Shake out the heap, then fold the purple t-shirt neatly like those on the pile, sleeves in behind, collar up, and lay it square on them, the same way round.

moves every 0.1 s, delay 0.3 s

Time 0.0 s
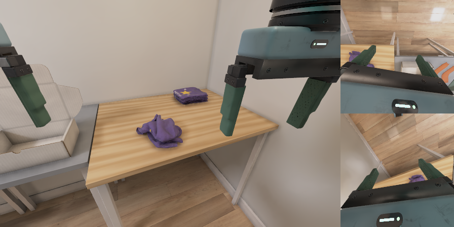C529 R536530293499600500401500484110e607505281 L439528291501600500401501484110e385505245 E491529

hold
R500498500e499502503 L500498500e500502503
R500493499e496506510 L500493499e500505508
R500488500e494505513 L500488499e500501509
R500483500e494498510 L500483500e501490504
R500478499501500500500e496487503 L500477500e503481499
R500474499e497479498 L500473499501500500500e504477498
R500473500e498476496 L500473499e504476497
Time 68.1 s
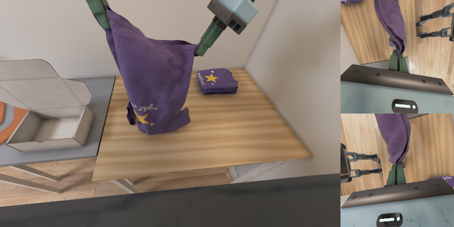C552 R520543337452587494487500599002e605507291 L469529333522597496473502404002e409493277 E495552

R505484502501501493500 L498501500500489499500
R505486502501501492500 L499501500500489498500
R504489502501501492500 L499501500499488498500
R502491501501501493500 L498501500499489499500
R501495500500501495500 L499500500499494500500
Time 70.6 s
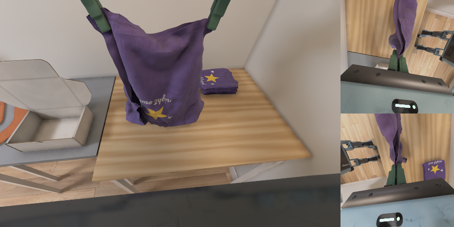C552 R524530338474597497490500600002e594496290 L467530333526597502509500400002e404492273 E495552

hold
hold
hold
hold
hold
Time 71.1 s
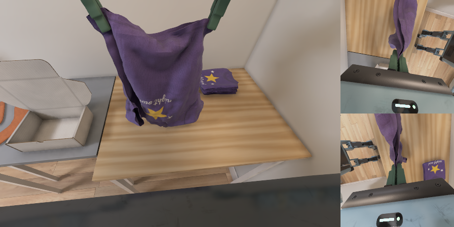C552 R524530338474597497490500600002e594496290 L467530333526597502509500400002e404492273 E495552

hold
hold
hold
hold
R501500500500500499500 L499500500500500501500
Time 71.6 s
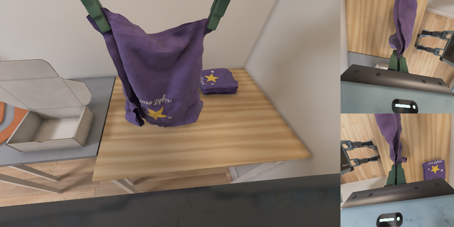C552 R524530338474597497490500600002e594496290 L467530333526597502509500400002e404492273 E495552

R502500500500500498500 L498500500500500502500
R502500501501500497500 L498500500500500503500
R503500501501500497500 L497500500500500503500
R504500500500500498500 L497500500499500503500
R504501500500500498500 L497500500499499503500
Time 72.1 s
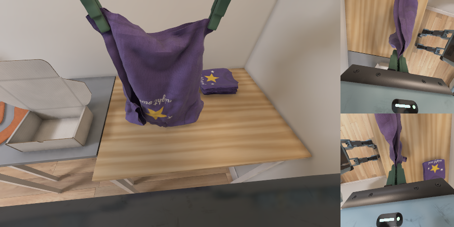C552 R525530338476597498490500600002e594496290 L466530333524597502509500400002e404492273 E495552

R503501501500500497500 L497500500
R503500501500500497500 L496500500500500502500
R503500500500500497500 L496500500500500503500
R503500500 L497500500500500503500
R503500501501500498500 L498500500500500503500e504495498
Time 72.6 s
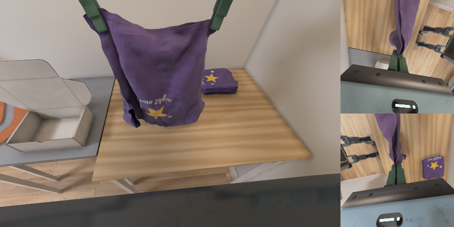C552 R526530339481598498490500600002e593495290 L465530333519598501510500400002e406491273 E495552

R503500501501501497500 L498500500
L499499500500500501500
hold
R500500500
hold
